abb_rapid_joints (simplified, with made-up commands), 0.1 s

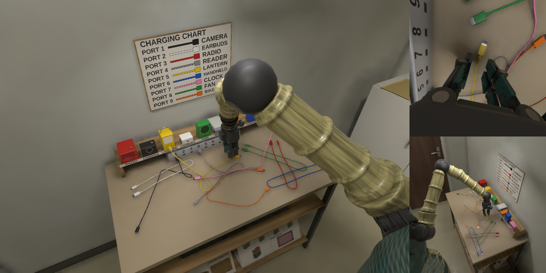R joints 130 0 -51 111 50 -46 68, 554 -618 58, -5 -3 -100, -55 84 1, 30. Torso joints 477. Base. Camera 477 211 852, 18 -74 -64, -98 -19 -5
MoveAbsJ [129.8,0.3,-51.1,110.6,50.1,-46.2,67.8], v10, fine, tool0;
g_MoveTo 30.0;
Set_torso [476.8];
Set_base [0.0,0.0,0.0];

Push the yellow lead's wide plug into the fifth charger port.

MoveAbsJ [128.7,0.5,-50.7,110.8,51.0,-45.3,69.2], v150, fine, tool0;
